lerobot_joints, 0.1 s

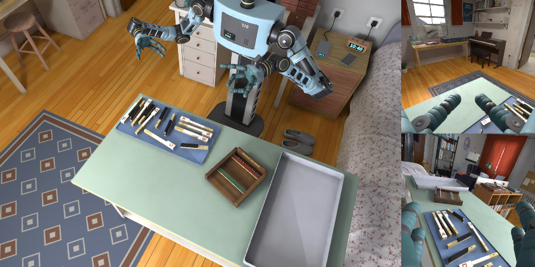R joints -4 28 40 111 114 -90 16, 416 -314 301, 47 88 -7, 85 -43 29, 112, tips 19 -66 131, 19 66 131, -19 66 131, -19 -66 131. L joints 17 56 2 143 -131 49 -62, 493 173 436, 87 -49 -7, -49 -87 1, 112, tips 19 88 119, 19 -88 119, -19 -17 131, -19 17 131. Torso joints 736. Base. Camera 1203 499 1254, -46 -30 -83, -55 83 0
{"right_j1.pos": -4.3, "right_j2.pos": 28.4, "right_j3.pos": 40.0, "right_j4.pos": 111.3, "right_j5.pos": 114.5, "right_j6.pos": -89.7, "right_j7.pos": 16.4, "right_grip.pos": 100, "right_thumb_x.pos": 18.6, "right_thumb_y.pos": -65.8, "right_thumb_z.pos": 131.2, "right_index_x.pos": 18.6, "right_index_y.pos": 65.7, "right_index_z.pos": 131.2, "right_middle_x.pos": -18.6, "right_middle_y.pos": 65.7, "right_middle_z.pos": 131.2, "right_ring_x.pos": -18.6, "right_ring_y.pos": -65.7, "right_ring_z.pos": 131.2, "left_j1.pos": 16.5, "left_j2.pos": 56.3, "left_j3.pos": 2.4, "left_j4.pos": 143.1, "left_j5.pos": -130.9, "left_j6.pos": 48.8, "left_j7.pos": -61.9, "left_grip.pos": 100, "left_thumb_x.pos": 18.6, "left_thumb_y.pos": 87.9, "left_thumb_z.pos": 118.5, "left_index_x.pos": 18.6, "left_index_y.pos": -87.7, "left_index_z.pos": 118.6, "left_middle_x.pos": -18.6, "left_middle_y.pos": -16.9, "left_middle_z.pos": 131.0, "left_ring_x.pos": -18.6, "left_ring_y.pos": 17.0, "left_ring_z.pos": 130.8, "t1.pos": 735.9, "forward.pos": 0.0, "left.pos": 0.0, "turn_left.pos": 0.0}

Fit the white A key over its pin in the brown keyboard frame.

{"right_j1.pos": -4.3, "right_j2.pos": 28.4, "right_j3.pos": 40.0, "right_j4.pos": 111.3, "right_j5.pos": 114.5, "right_j6.pos": -89.7, "right_j7.pos": 16.4, "right_grip.pos": 100, "right_thumb_x.pos": 18.6, "right_thumb_y.pos": -65.8, "right_thumb_z.pos": 131.2, "right_index_x.pos": 18.6, "right_index_y.pos": 65.7, "right_index_z.pos": 131.2, "right_middle_x.pos": -18.6, "right_middle_y.pos": 65.7, "right_middle_z.pos": 131.2, "right_ring_x.pos": -18.6, "right_ring_y.pos": -65.7, "right_ring_z.pos": 131.2, "left_j1.pos": 15.9, "left_j2.pos": 57.5, "left_j3.pos": -1.0, "left_j4.pos": 142.0, "left_j5.pos": -128.4, "left_j6.pos": 46.4, "left_j7.pos": -65.9, "left_grip.pos": 100, "left_thumb_x.pos": 18.6, "left_thumb_y.pos": 88.4, "left_thumb_z.pos": 118.9, "left_index_x.pos": 18.6, "left_index_y.pos": -87.8, "left_index_z.pos": 118.7, "left_middle_x.pos": -18.6, "left_middle_y.pos": -16.3, "left_middle_z.pos": 130.8, "left_ring_x.pos": -18.6, "left_ring_y.pos": 17.5, "left_ring_z.pos": 131.5, "t1.pos": 735.9, "forward.pos": 0.0, "left.pos": 0.0, "turn_left.pos": 0.0}
